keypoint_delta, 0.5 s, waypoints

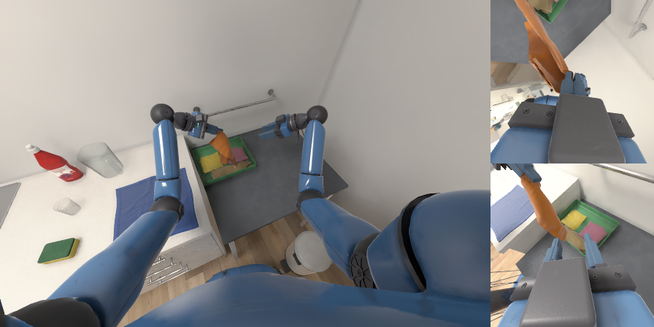R 84 492 558, -81 55 22, 28 3 96, 45. L -113 469 538, 74 60 32, 21 -65 73, 5. Base. Head -10 52. Camera 1596, 0 79 61, 100 0 0

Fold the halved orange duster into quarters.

R505507495508512503491483505 L503495499488513500496502502 B500500500
